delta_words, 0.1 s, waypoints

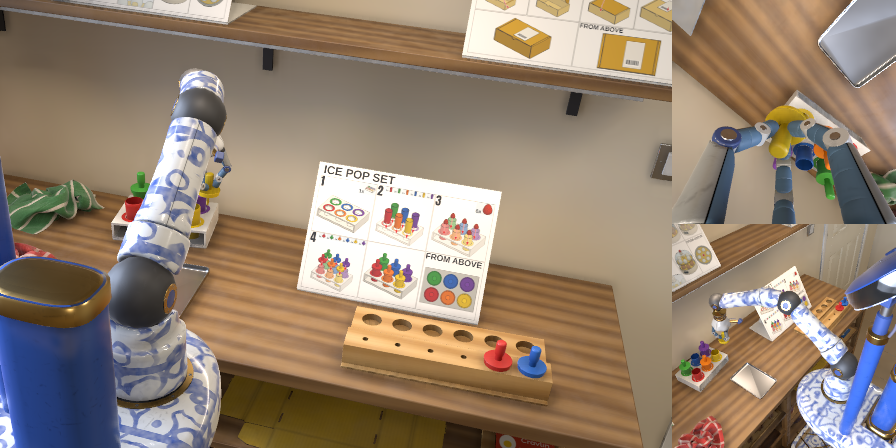R -243 772 1565, 9 99 13, -100 9 -3, 13, tips 0 -15 146, 12 7 145, -13 7 146. Base. Camera 957, 4 48 88, 100 -8 0

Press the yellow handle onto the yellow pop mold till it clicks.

R left 51 down 14 away 38 tipaway 1 ccw 2 close 13t500515492i484490490m517489489 B500500500
